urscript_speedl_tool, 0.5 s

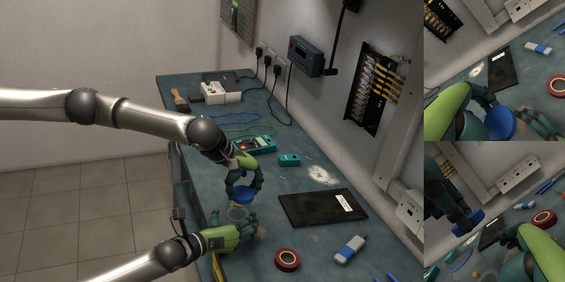R 82 728 743, 31 22 92, 95 -12 -29, 88, tips 15 -4 125, 21 98 126, 4 100 125, -12 100 122, -28 100 105. L 98 641 739, 1 100 -1, -88 1 -47, 48, tips 15 -15 124, 24 -79 125, 6 -77 125, -10 -43 56, -22 -42 51. Camera 784, 2 55 83, 100 -3 0

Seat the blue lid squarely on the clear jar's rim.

speedl(in_tool([0.025, -0.002, 0.127, 0.00, 0.01, 0.00]), a=5) # right
rq_move(34) # right
set_thumb([0.000, 0.010, 0.000]) # right
set_index([0.000, -0.008, 0.000]) # right
set_middle([0.000, -0.007, 0.000]) # right
set_ring([0.000, -0.008, 0.000]) # right
set_little([0.001, -0.008, 0.003]) # right
speedl(in_tool([-0.091, 0.010, -0.001, 0.00, 0.00, -0.62]), a=5) # left
rq_move(165) # left
set_thumb([0.000, 0.000, 0.000]) # left
set_index([0.000, 0.000, 0.000]) # left
set_middle([0.000, 0.000, 0.000]) # left
set_ring([0.000, 0.000, 0.000]) # left
set_little([0.000, 0.000, 0.000]) # left
